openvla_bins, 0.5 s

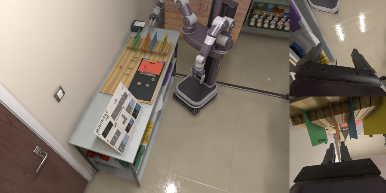R 68 -719 2123, -32 92 -22, 93 26 -26, 20. L 437 -151 1758, 7 58 81, 65 59 -47, 94. Base. Camera 1482, -6 -58 -81

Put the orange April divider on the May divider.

125 164 161 133 119 126 55 128 128 128 128 128 128 255 128 128 128
